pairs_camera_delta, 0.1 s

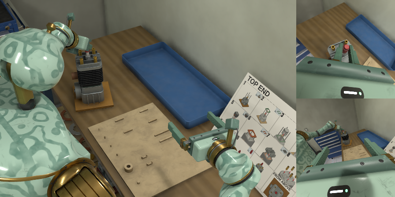R 115 62 1051, -44 -52 74, 90 -21 38, 110. L -243 -207 1573, 31 5 95, 92 25 -31, 18. Base. Camera 1109, -1 -77 -64

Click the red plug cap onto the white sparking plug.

R: position x=+0 y=-1 z=+1 rotation rx=-0.1 ry=+0.0 rz=+0.0 | L: position x=+0 y=-2 z=+1 rotation rx=+0.4 ry=+0.1 rz=-0.2 grip=-9 | base forward=+0 left=+0 turn_left=+0.0
